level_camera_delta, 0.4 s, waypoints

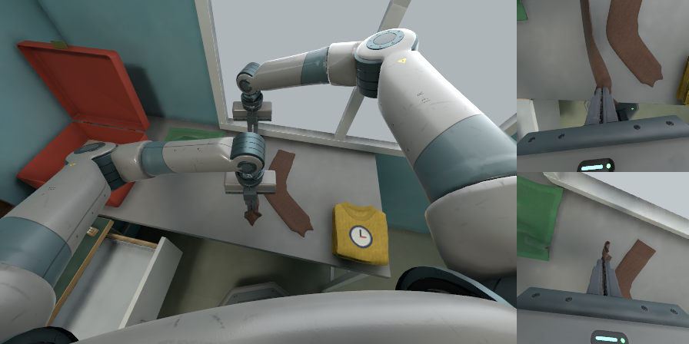R -19 609 573, 0 100 1, 100 0 -1, 4. L -20 606 290, 0 100 0, 100 0 -1, 3. Base. Head -8 55. Camera 937, 0 82 57, 100 0 0

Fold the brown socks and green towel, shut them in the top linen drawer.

R569538502499495500502 L586536505500495500497 B500500499 E499500
